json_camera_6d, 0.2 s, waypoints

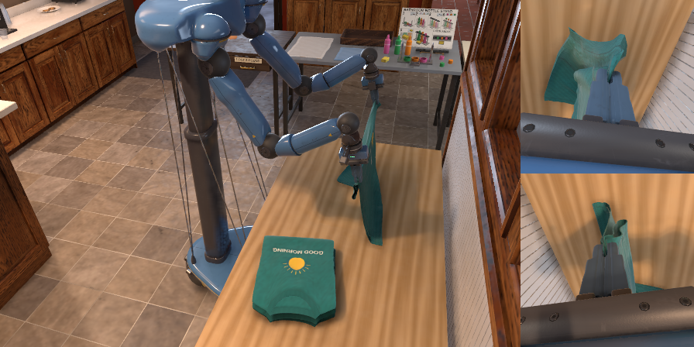R 353 16 1544, 27 82 50, -91 5 40, 4. L 545 -342 2027, 27 82 50, 91 -5 -40, 4. Base. Camera 2034, -4 -81 -58
{"right": {"position": [0.353, 0.016, 1.544], "rotation": [-0.304, 0.568, -0.765, -0.915, 0.050, 0.401], "gripper": 0.004}, "left": {"position": [0.545, -0.342, 2.027], "rotation": [0.307, -0.566, 0.765, 0.913, -0.052, -0.405], "gripper": 0.004}, "base": [0.000, 0.000, 0.000]}

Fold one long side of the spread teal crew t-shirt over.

{"right": {"position": [0.352, 0.005, 1.535], "rotation": [-0.304, 0.567, -0.766, -0.914, 0.051, 0.402], "gripper": 0.001}, "left": {"position": [0.545, -0.353, 2.019], "rotation": [0.305, -0.568, 0.764, 0.913, -0.054, -0.405], "gripper": 0.002}, "base": [0.000, 0.000, 0.000]}
